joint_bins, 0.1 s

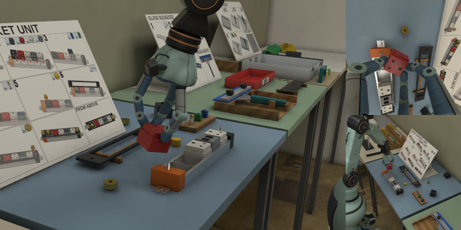R joints -23 7 130 -14 18 63, 368 161 907, 27 10 -96, 85 -49 18, 32, tips 0 -45 147, 11 8 147, -11 8 146. Torso joints 220. Base. Camera -12 868 1145, 42 -87 -26, -89 -45 6

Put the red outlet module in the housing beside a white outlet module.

134 129 124 133 146 90 31 128 128 128 128 128 128 128 128 128 128 128 128 128
